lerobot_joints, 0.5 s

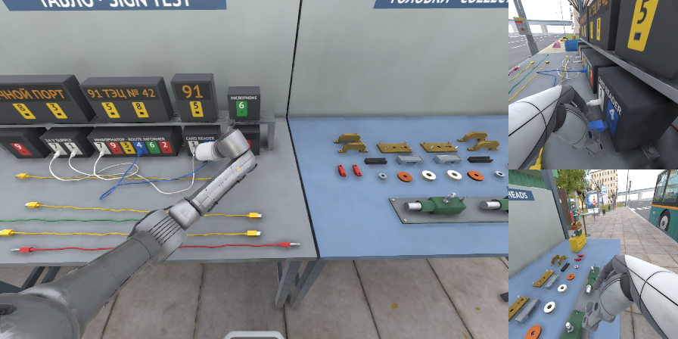R joints -24 64 23 133 22 -86 123, 446 -639 1046, 64 0 -77, 0 -100 0, 14, tips 16 29 122, 18 73 123, 7 47 80, -11 43 71. L joints 44 7 -34 64 -18 -99 139, 774 182 856, 56 5 -83, 7 -100 -1, 5, tips 17 -34 122, 19 -62 124, 7 -49 67, -11 -47 60. Torso joints 735. Base. Head 0 46. Camera 135 -3 1434, 69 0 -72, 0 -100 0
{"right_j1.pos": -23.6, "right_j2.pos": 63.8, "right_j3.pos": 23.0, "right_j4.pos": 132.6, "right_j5.pos": 22.4, "right_j6.pos": -85.6, "right_j7.pos": 123.0, "right_grip.pos": 14, "right_thumb_x.pos": 16.1, "right_thumb_y.pos": 29.2, "right_thumb_z.pos": 122.4, "right_index_x.pos": 17.7, "right_index_y.pos": 73.1, "right_index_z.pos": 123.3, "right_middle_x.pos": 6.6, "right_middle_y.pos": 46.6, "right_middle_z.pos": 80.0, "right_ring_x.pos": -10.6, "right_ring_y.pos": 43.4, "right_ring_z.pos": 71.2, "left_j1.pos": 44.0, "left_j2.pos": 6.7, "left_j3.pos": -34.3, "left_j4.pos": 64.3, "left_j5.pos": -18.4, "left_j6.pos": -99.1, "left_j7.pos": 138.8, "left_grip.pos": 5, "left_thumb_x.pos": 17.0, "left_thumb_y.pos": -34.4, "left_thumb_z.pos": 122.0, "left_index_x.pos": 18.8, "left_index_y.pos": -61.9, "left_index_z.pos": 124.0, "left_middle_x.pos": 7.1, "left_middle_y.pos": -49.3, "left_middle_z.pos": 67.0, "left_ring_x.pos": -10.7, "left_ring_y.pos": -47.0, "left_ring_z.pos": 60.0, "t1.pos": 734.7, "forward.pos": 0.0, "left.pos": 0.0, "turn_left.pos": 0.0, "pan.pos": -0.1, "tilt.pos": 45.9}

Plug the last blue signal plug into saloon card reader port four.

{"right_j1.pos": -23.5, "right_j2.pos": 63.8, "right_j3.pos": 22.8, "right_j4.pos": 132.5, "right_j5.pos": 22.4, "right_j6.pos": -85.6, "right_j7.pos": 123.0, "right_grip.pos": 14, "right_thumb_x.pos": 16.4, "right_thumb_y.pos": 29.2, "right_thumb_z.pos": 122.4, "right_index_x.pos": 17.7, "right_index_y.pos": 72.9, "right_index_z.pos": 123.2, "right_middle_x.pos": 6.6, "right_middle_y.pos": 46.8, "right_middle_z.pos": 80.2, "right_ring_x.pos": -10.7, "right_ring_y.pos": 43.9, "right_ring_z.pos": 70.7, "left_j1.pos": 45.8, "left_j2.pos": 6.3, "left_j3.pos": -33.8, "left_j4.pos": 60.8, "left_j5.pos": -17.4, "left_j6.pos": -97.2, "left_j7.pos": 139.0, "left_grip.pos": 0, "left_thumb_x.pos": 18.1, "left_thumb_y.pos": -45.9, "left_thumb_z.pos": 118.9, "left_index_x.pos": 20.4, "left_index_y.pos": -50.5, "left_index_z.pos": 118.6, "left_middle_x.pos": 7.1, "left_middle_y.pos": -48.3, "left_middle_z.pos": 68.0, "left_ring_x.pos": -10.7, "left_ring_y.pos": -47.0, "left_ring_z.pos": 60.4, "t1.pos": 734.7, "forward.pos": 0.1, "left.pos": 0.0, "turn_left.pos": 0.0, "pan.pos": -0.1, "tilt.pos": 45.9}
